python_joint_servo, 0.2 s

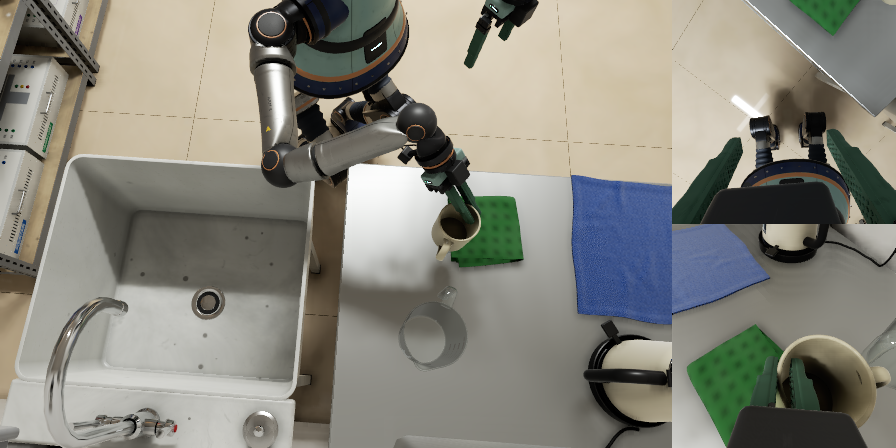R joints 85 38 -55 96 -125 87 -140, 608 -189 965, 73 9 -68, 13 -99 0, 11. L joints 142 -7 -111 38 143 -115 48, 411 -1 1110, 0 0 -100, 0 -100 0, 80. Torso joints 151. Camera 659 -580 1853, -22 19 -96, 65 76 0
right.servo_j([1.487, 0.666, -0.966, 1.678, -2.174, 1.522, -2.439])
right.gripper.move(0.011)
left.servo_j([2.482, -0.125, -1.934, 0.664, 2.504, -2.010, 0.836])
left.gripper.move(0.080)
torso.move(0.151)

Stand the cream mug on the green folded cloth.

right.servo_j([1.488, 0.549, -1.015, 1.596, -2.211, 1.461, -2.455])
right.gripper.move(0.000)
left.servo_j([2.483, -0.124, -1.934, 0.666, 2.505, -2.009, 0.837])
